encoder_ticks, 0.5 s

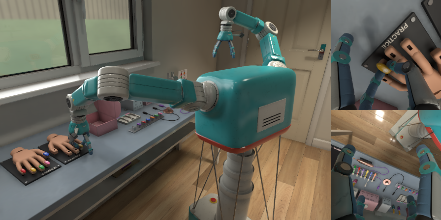R joints 126 68 -68 109 133 -106 -12, 328 -186 373, 0 0 -100, 0 100 0, 126, tips 0 -73 123, 72 0 123, 0 72 123, -72 0 123. L joints 58 110 -79 94 106 -55 -76, 369 643 41, 14 5 -99, -32 95 0, 9, tips 0 11 123, 75 0 122, 0 -11 122, -76 0 122. Torso joints 302. Base. Camera -557 834 560, 76 -53 -37, -57 -82 0
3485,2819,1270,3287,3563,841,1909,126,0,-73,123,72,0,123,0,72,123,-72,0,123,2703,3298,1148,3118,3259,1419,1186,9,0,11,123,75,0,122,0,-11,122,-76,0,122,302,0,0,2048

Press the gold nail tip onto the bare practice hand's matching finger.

3485,2819,1270,3287,3563,841,1909,126,0,-73,123,72,0,123,0,72,123,-72,0,123,2703,3297,1149,3114,3264,1413,1182,14,0,14,123,76,0,122,0,-13,122,-76,0,121,301,0,0,2048
